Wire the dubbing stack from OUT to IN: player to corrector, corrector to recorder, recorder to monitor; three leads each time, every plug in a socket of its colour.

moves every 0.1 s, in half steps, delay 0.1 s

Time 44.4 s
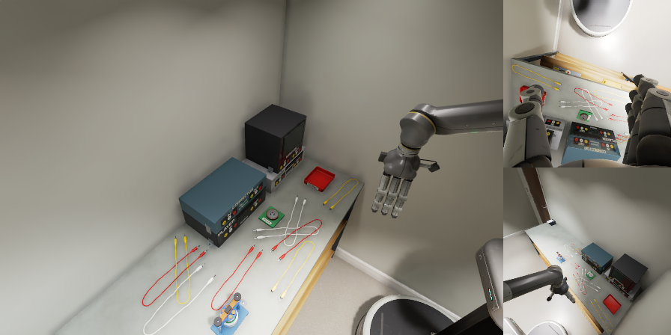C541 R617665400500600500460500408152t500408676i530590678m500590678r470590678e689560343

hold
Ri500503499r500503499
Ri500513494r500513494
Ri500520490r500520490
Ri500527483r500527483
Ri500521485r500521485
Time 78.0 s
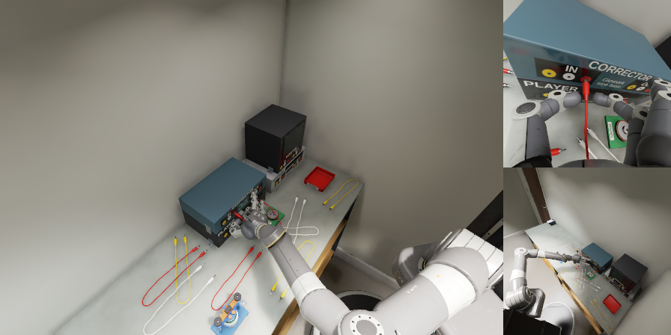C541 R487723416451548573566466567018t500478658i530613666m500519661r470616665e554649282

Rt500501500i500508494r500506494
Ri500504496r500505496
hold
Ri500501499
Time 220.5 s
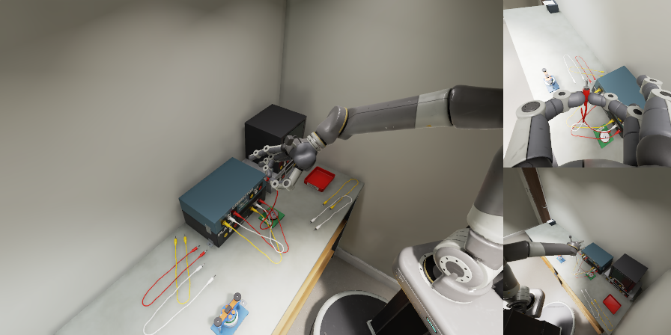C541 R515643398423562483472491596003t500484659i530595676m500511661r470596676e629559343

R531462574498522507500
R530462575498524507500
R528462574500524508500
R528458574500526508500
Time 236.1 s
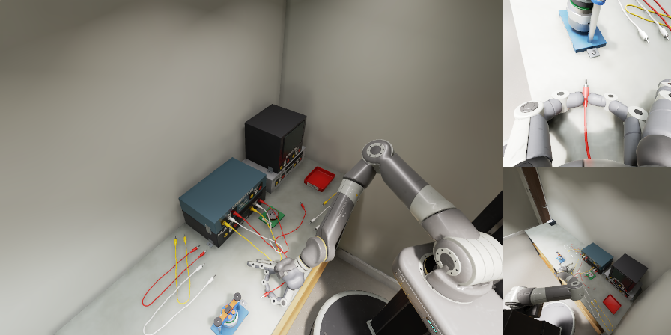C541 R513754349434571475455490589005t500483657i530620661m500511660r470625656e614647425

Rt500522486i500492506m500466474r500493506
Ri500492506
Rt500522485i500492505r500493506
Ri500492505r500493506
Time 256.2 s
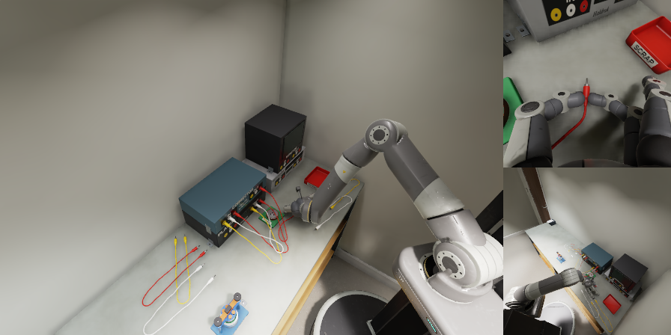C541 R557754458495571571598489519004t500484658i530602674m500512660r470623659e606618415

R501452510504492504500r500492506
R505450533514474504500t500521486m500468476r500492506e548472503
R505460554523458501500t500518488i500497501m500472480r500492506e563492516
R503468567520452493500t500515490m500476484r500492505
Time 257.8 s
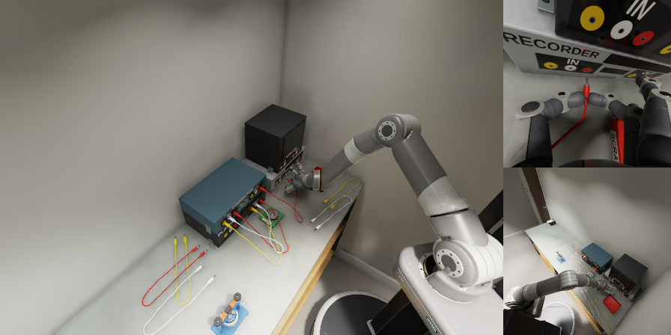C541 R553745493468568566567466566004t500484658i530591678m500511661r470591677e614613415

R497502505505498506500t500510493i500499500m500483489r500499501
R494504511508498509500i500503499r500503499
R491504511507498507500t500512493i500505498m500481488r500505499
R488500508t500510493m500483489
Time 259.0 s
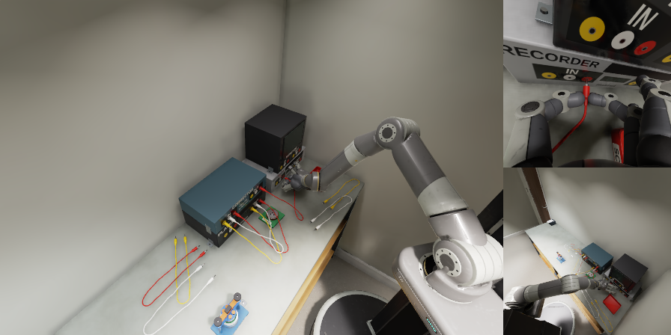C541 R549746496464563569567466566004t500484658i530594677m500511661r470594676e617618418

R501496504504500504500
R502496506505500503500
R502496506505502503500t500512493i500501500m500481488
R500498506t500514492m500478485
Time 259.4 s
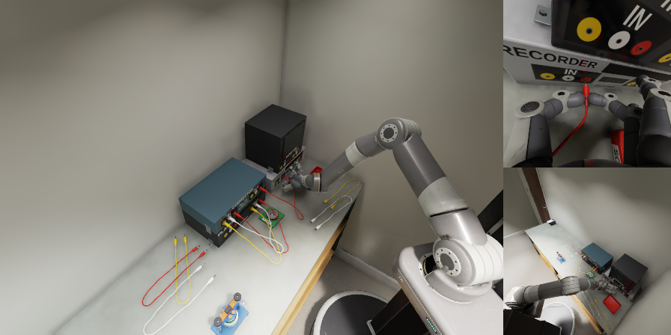C541 R550745497463559571568466564004t500484658i530594677m500511661r470594676e619620419

R497500505501500501500t500516490m500475482
R493500507t500518489m500472479
R490500509t500520487m500469476
R487498509t500522485m500466473
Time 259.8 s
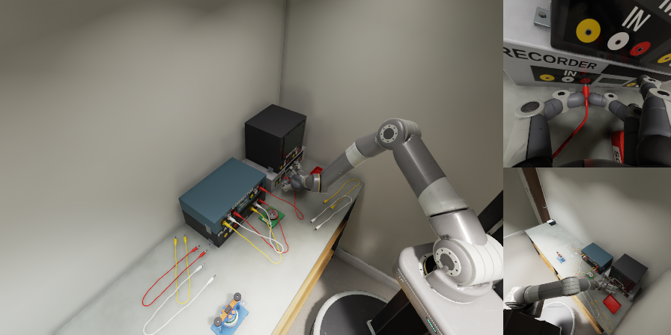C541 R549745497462559571569466564004t500484658i530595677m500511661r470594676e619621419

R488500508
R487498509
R485498510
hold
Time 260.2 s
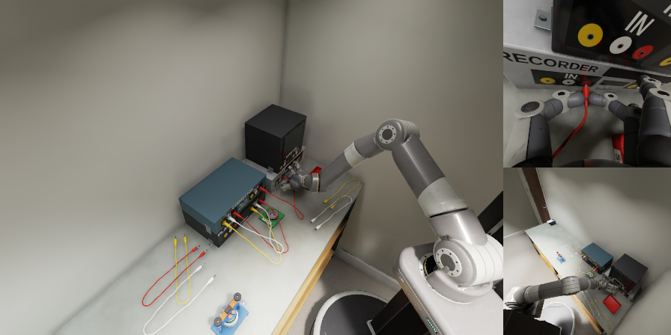C541 R547745498462559572569466564004t500484658i530595676m500511661r470594676e617621419

hold
hold
Rt500521486m500468474
R499500501500500500500t500511494m500482489
R501500499t500499500m500499500
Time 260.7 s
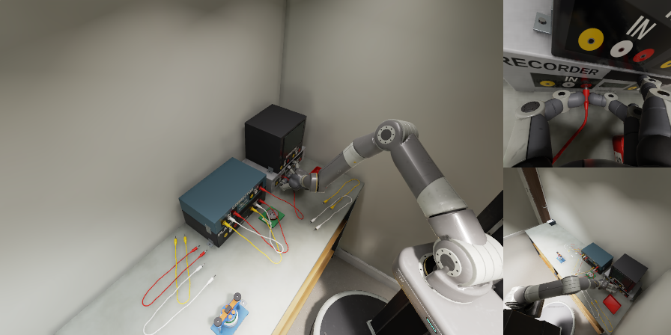C541 R547745498463559572569466564004t500484658i530595676m500512661r470594676e617621419

R501500499500500500500t500498500m500501500
R503500497t500497500m500503500
R509502495504494504500t500495500m500505500
R516506491511488509500t500495500i500510495m500508500r500510495
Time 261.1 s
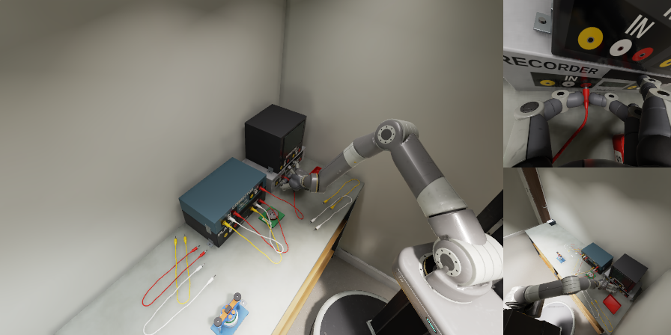C541 R548745498461557572569466564009t500481658i530595676m500514661r470594676e619622420

R522510491516484515500t500497500i500517491m500506500r500517491
R516510494517482519500i500517490m500503499r500517491e561548523
R507506496512486513500i500513491r500516489e530532513
R503504497505494506500r500514489e512514505
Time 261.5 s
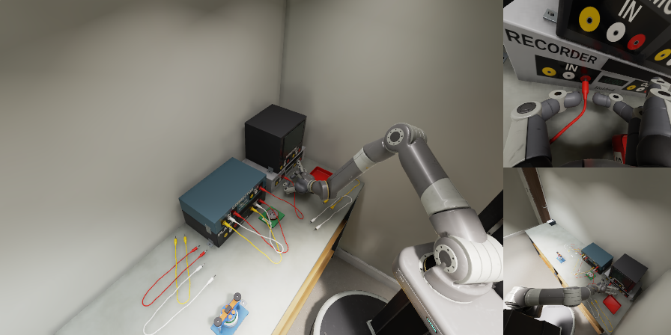C541 R551747496448545573565466568017t500478658i530612667m500519660r470613666e630630424

Ri500507494r500511491
hold
Rt500505500i500511490m500496500r500504497
R499500499m500495500
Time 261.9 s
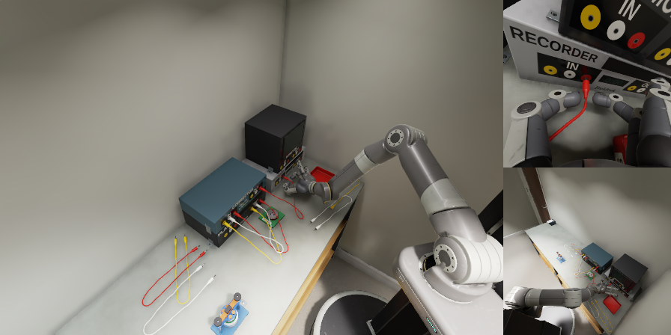C541 R551747496447544573565466568016t500479658i530615666m500518660r470624657e631630425

R497500497t500505500m500495500e483492496
Rt500504500m500495500
R497498500t500504500m500495500
R501498501t500504500m500495500
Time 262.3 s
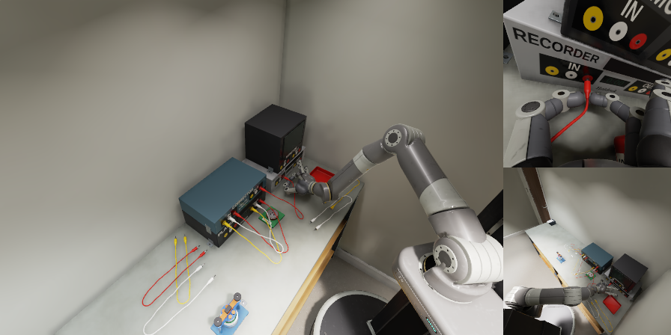C541 R550747496447544573565466568004t500484658i530619662m500512660r470625656e629629424

R501496501t500501500m500500499e489492497
Rt500508495i500504496m500486492r500496503e486492496
Rt500517488i500501499m500474482r500493506
Rt500523483i500497502m500466474r500493506
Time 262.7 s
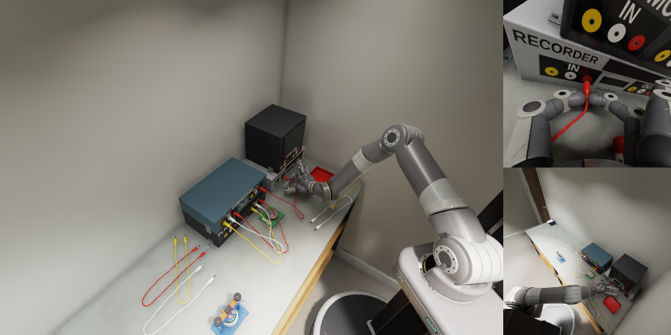C541 R550746496447544573565466568002t500485659i530618663m500511660r470622659e627628424

Ri500495504r500492506
Ri500495504m500466473r500492506
Rt500524482i500497502r500492506
R500498503r500492505
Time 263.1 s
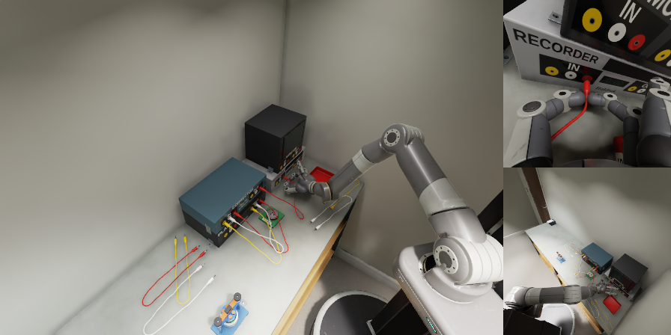C541 R551746496447544572565466568002t500485659i530611668m500510660r470613666e627628424

R501496504i500498501r500492505
R497496505i500497502r500492505
R491498505i500496502m500466472r500492505
R485498508i500496502r500492504
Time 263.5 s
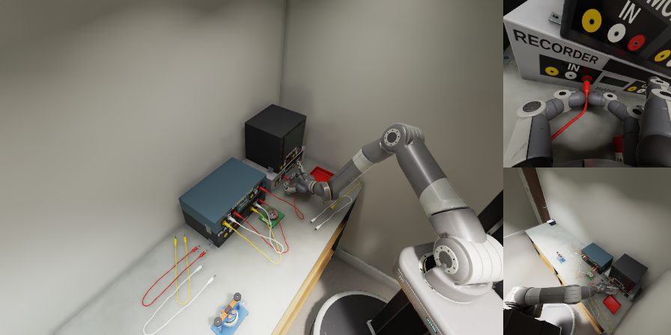C541 R550746496447544572565466568002t500485660i530607671m500510660r470603673e627628423

R482498510
R480496510i500496502
R477496513i500495503r500497501
R474496515
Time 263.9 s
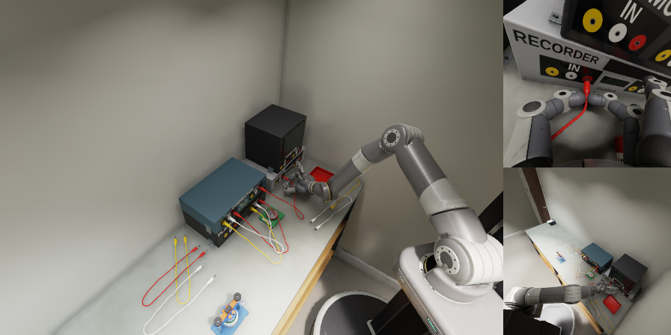C541 R550746496447544573565466568002t500485659i530602673m500510660r470597675e626628423

R471496518
R466496519
R465496518m500466476
hold
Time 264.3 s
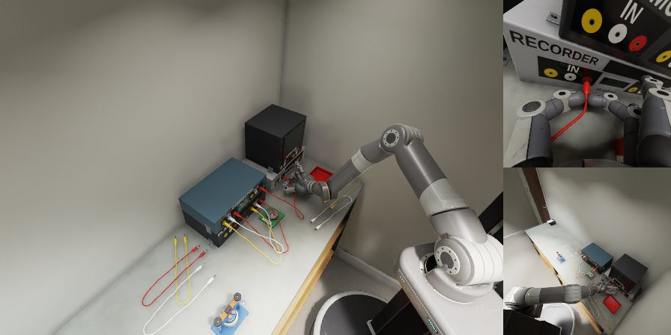C541 R550746497448545573565466568003t500485660i530599675m500510657r470595676e626628423

hold
hold
hold
R484496506t500522484i500503498m500469480r500503499
R497496503t500511491i500512493m500484491r500514493
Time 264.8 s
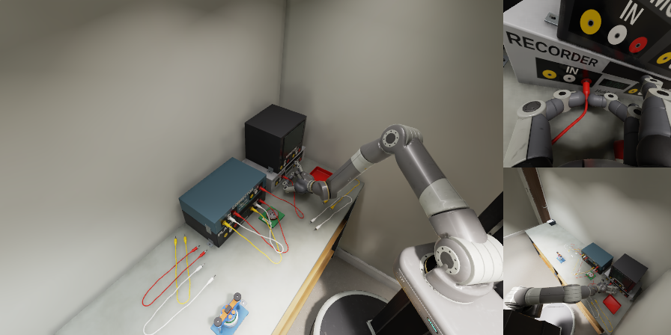C541 R549746498447544573565466568003t500485660i530599675m500511658r470595676e625629424

R499496501t500498498i500519487m500503500r500517491
R496494496500500500500t500493499m500511502r500520487
R500480476501492499500t500492499i500512491m500513502r500516489
R507472456506482498500t500494499i500510492m500510502r500513490
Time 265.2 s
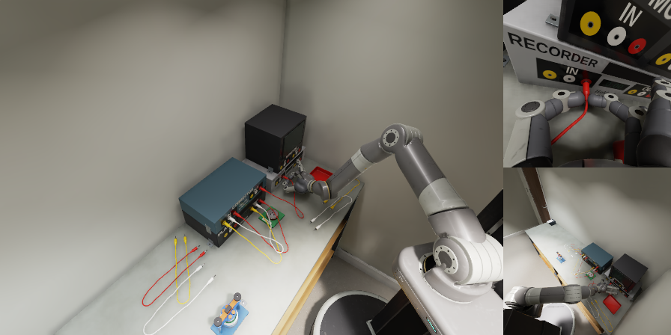C541 R549745496446544572564466569011t500481659i530617663m500516659r470615665e627626423

R506476444510466496500m500503501e517470493
R497488430514450495500e501476492
R494498427514442495500m500499500e499488496
R499502426512440495500e510496499
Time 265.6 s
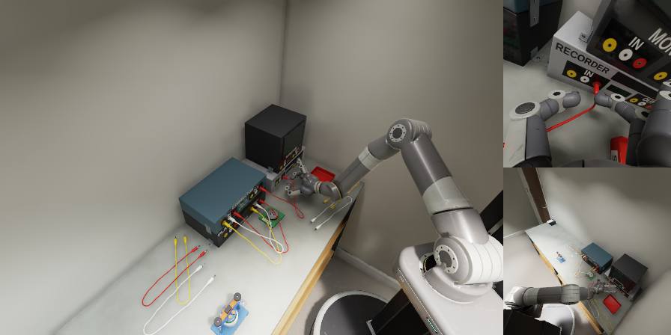C541 R549741483429540558541457580021t500477657i530625657m500521660r470624658e629621421

R514502423505442493500t500500501e520490498
R532500421499444490500e517478493
R550496421494450484500
R564496422490456477500
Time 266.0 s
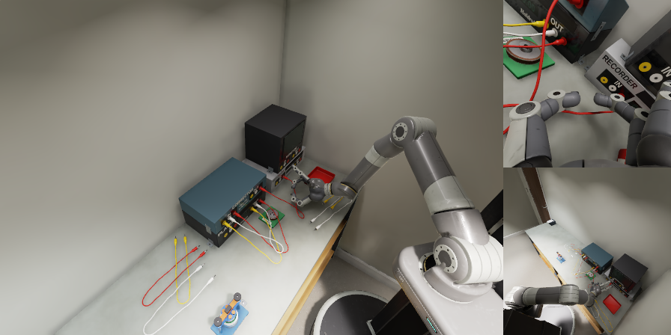C541 R553741466414544526502453588021t500477658i530625657m500521660r470624658e632616420

R574494421488460471500
R577494424486460469500
R573496432483458469500
R566500444479458470500
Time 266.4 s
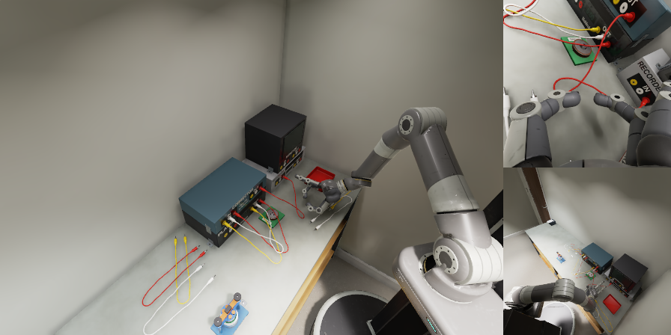C541 R567740450420560501472461588021t500477658i530625657m500521660r470624658e630606415

R552506462477462475500
R537510475477466480500
R523510487480474486500
R512508495484484491500
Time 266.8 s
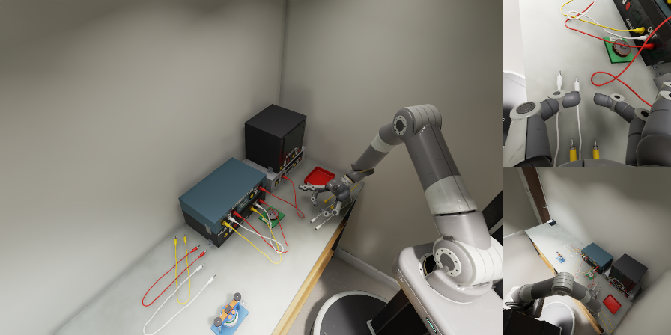C541 R579741440437570467441484579021t500477658i530625657m500521660r470624658e622607414

R506506498490492495500
R501502499
hold
hold
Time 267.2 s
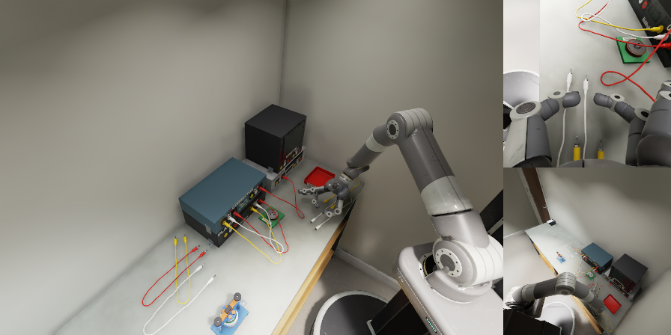C541 R581742440441570460437490577021t500477658i530625657m500521660r470624658e621609415

R491516492
R480534486
R474544483500498500500
R475544484
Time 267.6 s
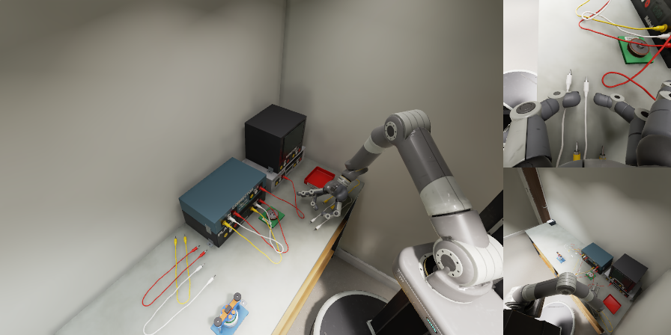C541 R578747438441570460436490577021t500477658i530625657m500521660r470624658e618614416

R482538486
R488530492
R493516498
Rr500498501
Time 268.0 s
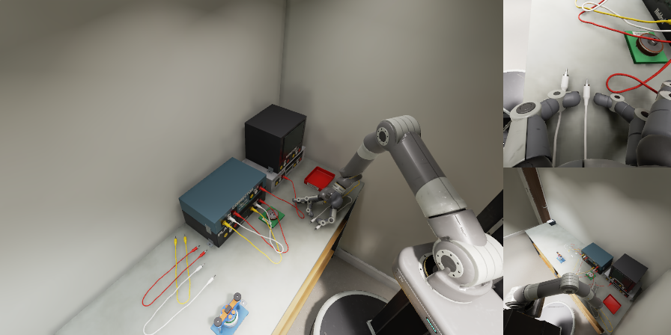C541 R574754435441570460436490576021t500477658i530625657m500521660r470625657e616618418

hold
Rr500497502
Rr500496503
hold
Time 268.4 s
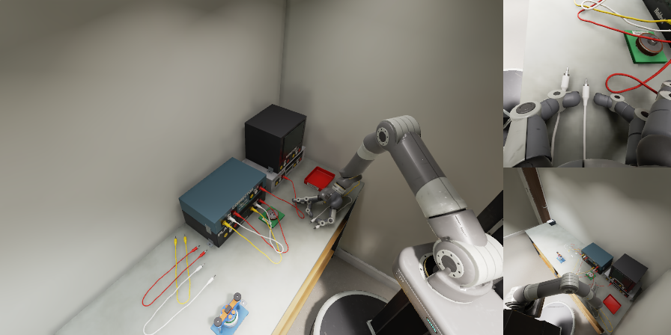C541 R574754436441571461436489576021t500477658i530625657m500521660r470623659e616617418

Rr500503497
Rr500504496
Rt500503500m500497500
Rt500505500m500495500r500502498
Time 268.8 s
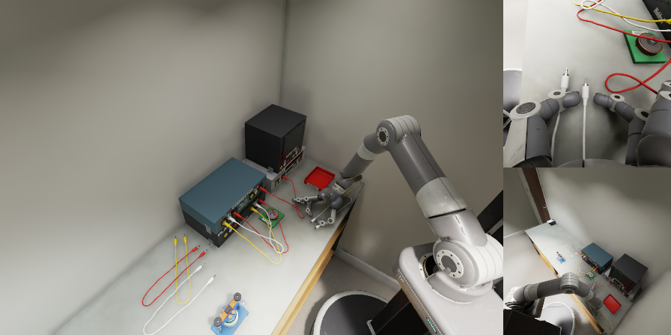C541 R574754436441571461436489576019t500478658i530625657m500520660r470623658e616617418

Rm500495500
Rt500504500m500495500
Rt500504500m500495500
Rm500495500
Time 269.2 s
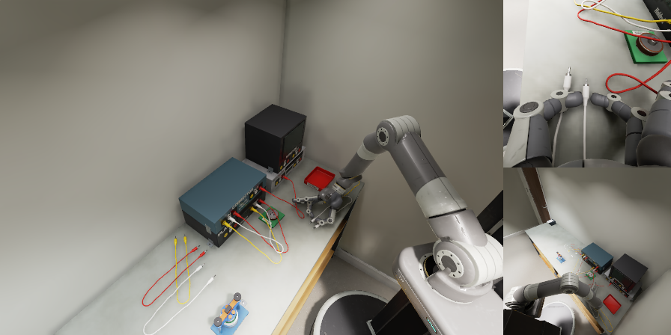C541 R574754436441571461436489576010t500482658i530625657m500515660r470623658e616617418

Rt500504500m500495500
Rt500504500m500495500
Rt500502499m500495498r500501499
Rt500503498i500498502m500493496r500499501
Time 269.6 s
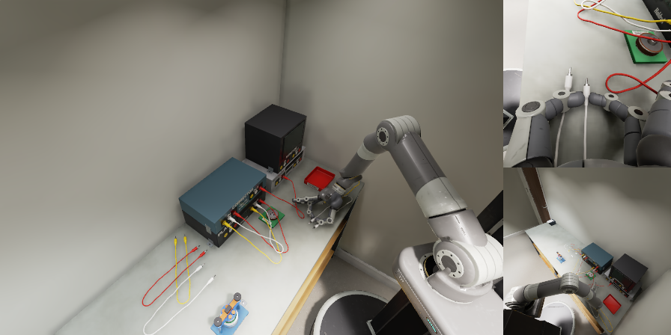C541 R574754436441571461436489576004t500484658i530625657m500512661r470623658e616617418

Rt500504497i500497503m500491495r500498502
Rt500505497i500496503r500497502
Ri500496503m500490495r500497503
hold
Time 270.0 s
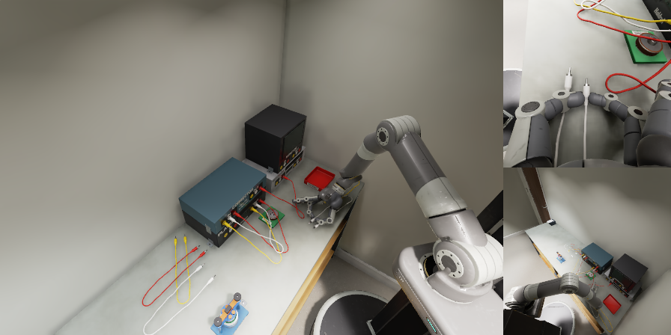C541 R574754436441570461436489576004t500484658i530620661m500512661r470624658e616617418

Rt500506497i500495504m500489494r500493506
Rt500507496i500495504m500488493r500495505
R500504497
R500500497t500508496i500496502m500487492
R500478497496502498500
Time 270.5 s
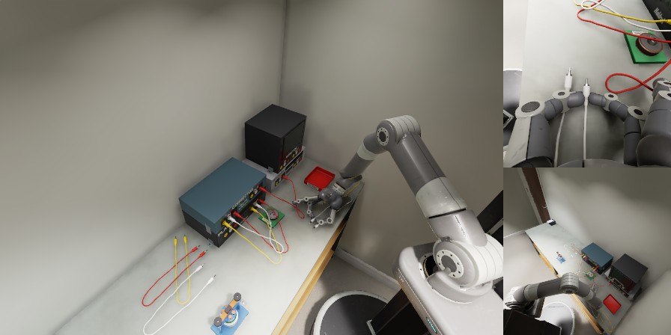C541 R574754436441571461436489576004t500484658i530615665m500512661r470623659e616617418

R497450497499504499500t500509495i500498501m500485491r500495504e509458484
R494416500503512500500i500499501m500484491
R492390500507524502500t500510494i500497503m500484490r500498501
R482380500511534503500i500494504m500483490r500498501e495384416
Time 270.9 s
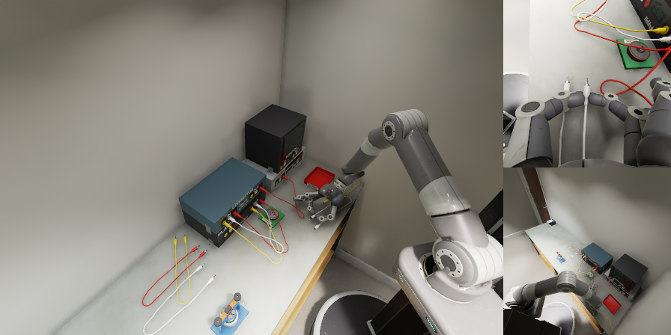C541 R573741436438571467442488581004t500484658i530612666m500511661r470614666e619601409

R472380498514542504500t500511494i500492505m500482489r500498501e466388396
R455398497515548502500t500511493i500492504e467400390
R441420497514554501500t500512493i500493504m500481488r500503498e479418395
R437446495510554502500i500497502m500480487e484440410
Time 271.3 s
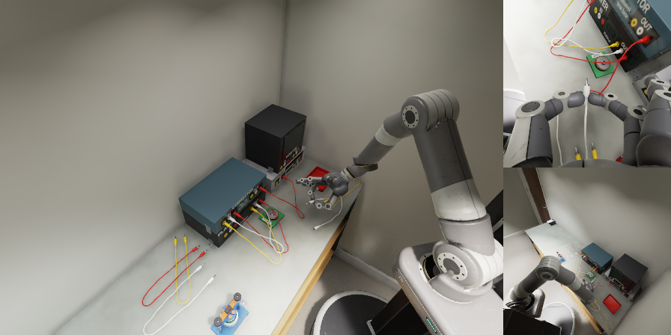C541 R565717436431572497472477593004t500484658i530603672m500511661r470606671e613579386

R434464495510550502500r500506496
R437478495508546500500t500513492i500502499m500479486r500505496
R442488495507540499500i500503498m500478486r500504497
R446494497506536500500t500514491m500478485r500503497
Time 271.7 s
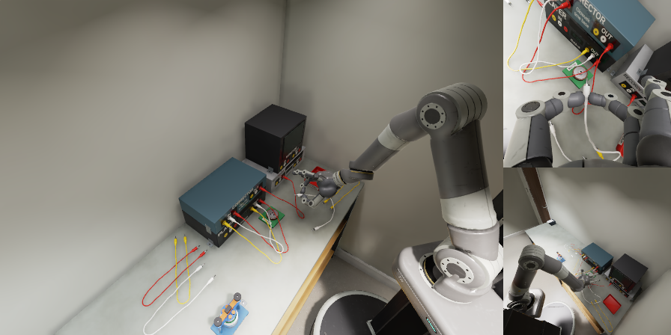C541 R551709436435571527508471595004t500484658i530602673m500511661r470610669e609572372

R448496498506534500500m500477484
R446502500506534500500
R445506501504534499500t500515490m500476483
R445508501504532499500
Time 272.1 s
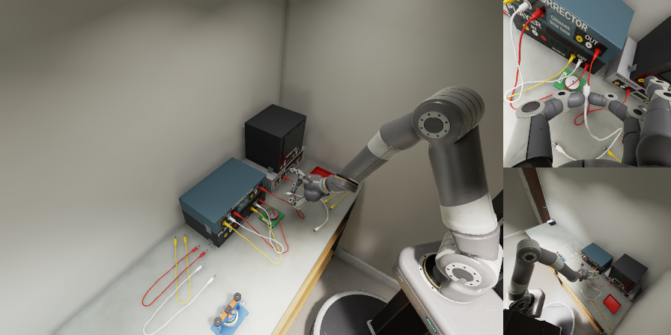C541 R542709436443570543530468590004t500484658i530604671m500511661r470608670e601572366

R440518505506534500500t500516490i500499501m500474482r500505496
R434530510507534502500
R428540513505536503500t500517489i500498501m500473481
R428540521505532503500
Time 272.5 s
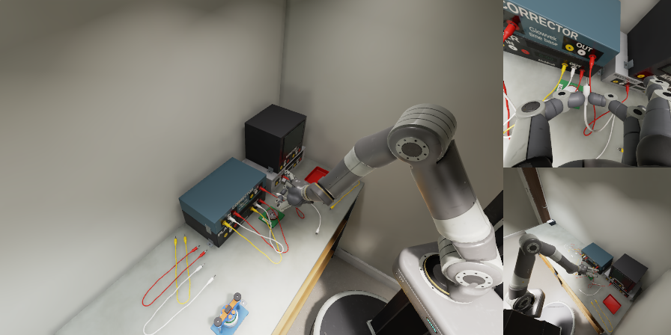C541 R528714437458568559554467577004t500484659i530604672m500511661r470607671e578582352

R428540527504524502500t500518488i500498501m500472479r500505497e400582442
R439532528504514502500e424572460
R455522524503506500500i500498501m500471478r500504497e456550483
R478510517503502500500t500519487m500470477e479528497
